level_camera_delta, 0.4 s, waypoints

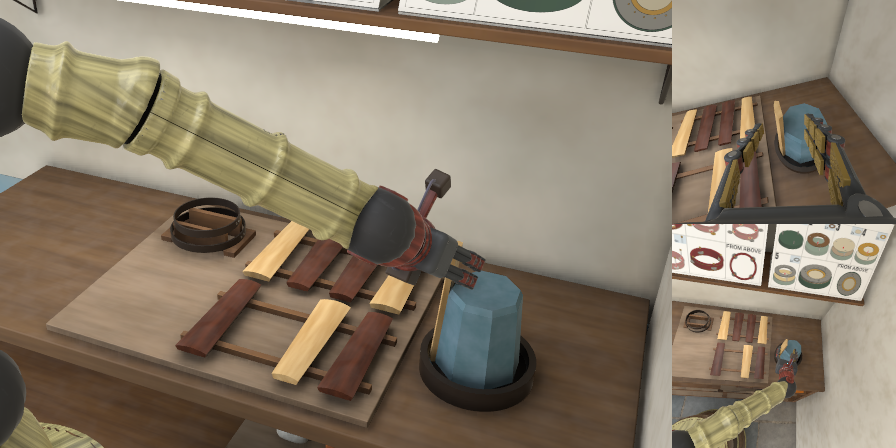R 160 606 906, 40 62 68, 83 7 -55, 66. Base. Camera 839, 0 52 86, 100 -1 0

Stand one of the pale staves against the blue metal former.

R509506513506479498500 B500500500
